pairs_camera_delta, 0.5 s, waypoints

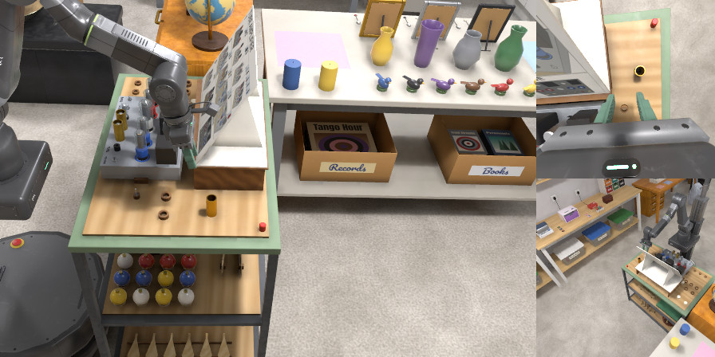R -193 -53 1357, 15 71 68, 5 69 -73, 38. Base. Camera 1068, 7 -73 -68

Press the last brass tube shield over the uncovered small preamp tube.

position x=+35 y=+78 z=+17 rotation rx=-0.3 ry=+2.0 rz=-1.5 | base forward=+0 left=+0 turn_left=+0.0
